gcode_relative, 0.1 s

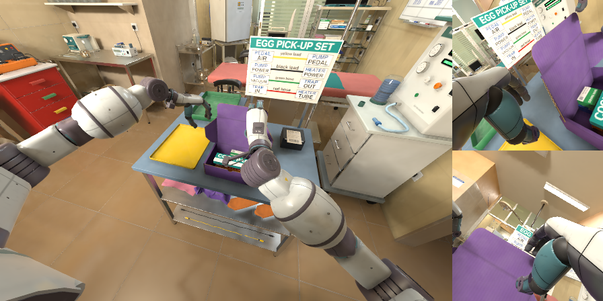R 722 66 291, 86 12 -50, 50 7 86, 60, tips 22 18 153, 30 98 154, 6 98 155. L 791 323 205, 15 -18 -97, -82 52 -23, 60, tips 21 -18 153, 29 -98 154, 6 -98 154. Base. Head 16 44. Camera 190 23 636, 69 20 -69, 28 -96 0

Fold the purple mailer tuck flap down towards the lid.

T1 G91 G1 X12.1 Y19.7 Z3.1 A0.0 B0.0 C0.0 S59.9
T2 G91 G1 X0.0 Y0.0 Z0.0 A0.0 B0.0 C0.0 S60.5
M100 (base) -0.3 0.1 0.0
